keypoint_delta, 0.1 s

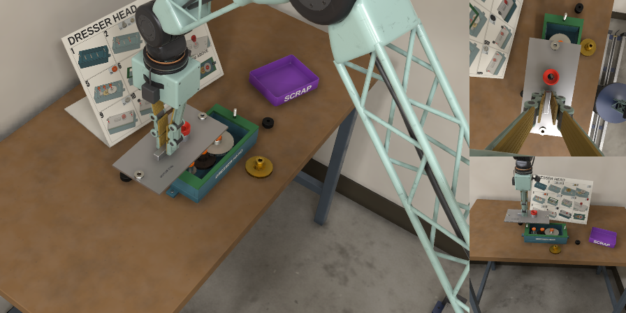R -76 1085 1011, 1 100 0, 82 0 -57, 15. Camera 1249, 5 74 67, 100 -7 0

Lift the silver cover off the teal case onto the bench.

R480499479511500492486500509
